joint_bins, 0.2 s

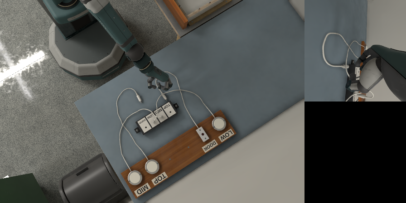R joints -12 28 104 -3 -48, 690 116 51, 45 -37 -81, 66 75 3, 15, tips 17 26 106, 17 68 108, 6 44 74. Torso joints 469. Camera 898 -62 1394, -13 9 -99, 55 83 0

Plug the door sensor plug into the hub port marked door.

127 134 125 128 113 42 128 128 128 128 128 128 128 128 128 128
